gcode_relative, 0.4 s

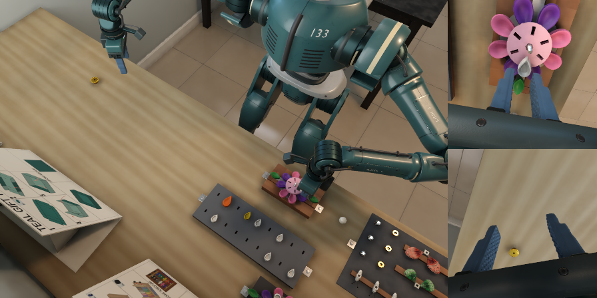R 361 -480 158, 1 0 -100, 77 64 1, 62. L 358 241 75, 0 0 -100, -100 1 0, 22. Base. Camera 806 255 962, -40 -29 -87, -59 81 1

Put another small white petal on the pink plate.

T2 G91 G1 X31.2 Y2.2 Z11.9 A0.0 B-0.1 C-12.0 S24.9
